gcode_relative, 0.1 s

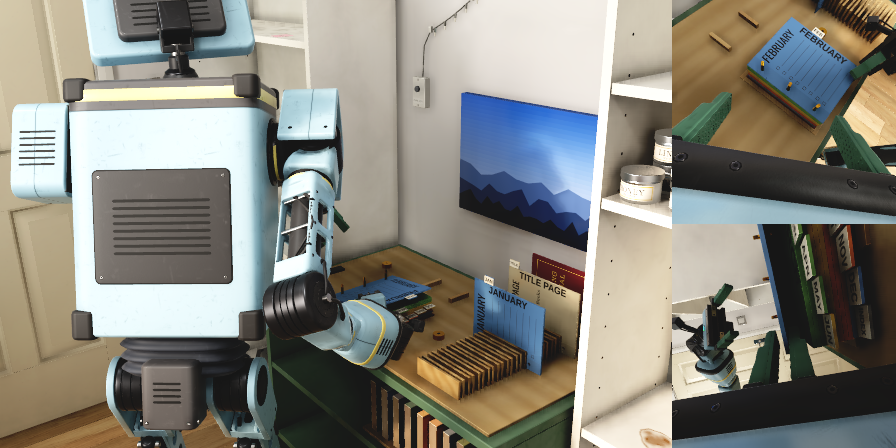R 163 -322 78, 93 32 -15, -12 -10 -99, 12. L 356 -246 177, -30 -65 -70, -91 41 1, 110. Base. Camera -1315 -407 817, 94 8 -34, 8 -100 -4

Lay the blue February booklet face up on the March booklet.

T1 G91 G1 X-11.1 Y11.4 Z1.4 A-0.1 B0.5 C3.6 S12.2
